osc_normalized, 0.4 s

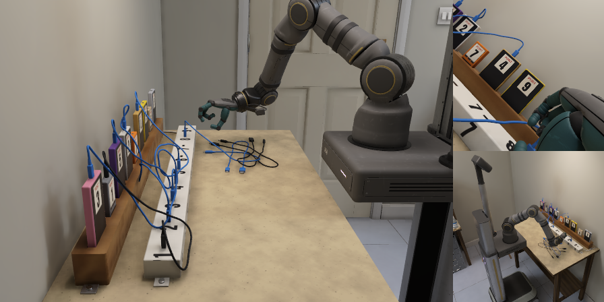R 492 -241 900, 56 23 -80, 78 18 60, 13, tips 15 21 91, 14 58 92, 6 36 62. Base. Camera 472 986 1243, -3 -94 -33, -100 3 1

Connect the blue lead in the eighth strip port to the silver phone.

[-0.025, 0.066, 0.043, -0.457, 0.066, 0.593, 0.66, 0.000, 0.000, 0.000, 0.000, 0.000, 0.000, 0.000, 0.000, 0.000, 0.000, 0.000, 0.000]
